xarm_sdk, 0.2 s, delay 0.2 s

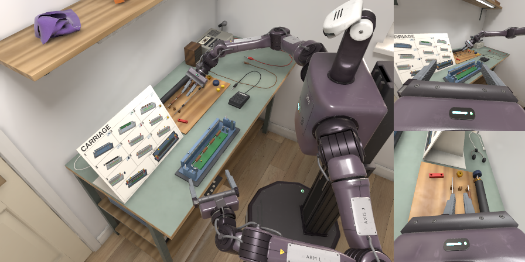R 625 -344 90, 57 57 -59, 82 -42 39, 19. L 443 275 269, 36 -93 -10, -93 -36 1, 110. Base. Camera 384 748 1032, 12 -66 -75, -99 -12 -5
right.set_servo_cartesian([624.8, -343.6, 90.0, 146.7, -44.9, 87.9])
right.set_gripper_position(144)
left.set_servo_cartesian([442.6, 275.3, 268.8, 176.8, -84.5, -65.7])
left.set_gripper_position(850)
base.move(0.0, 0.0, 0.0)

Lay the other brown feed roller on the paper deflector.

right.set_servo_cartesian([653.7, -405.4, 80.9, 141.1, -43.0, 91.5])
left.set_servo_cartesian([442.8, 274.9, 268.8, 177.3, -84.5, -66.2])
base.move(-0.1, -0.1, 0.0)
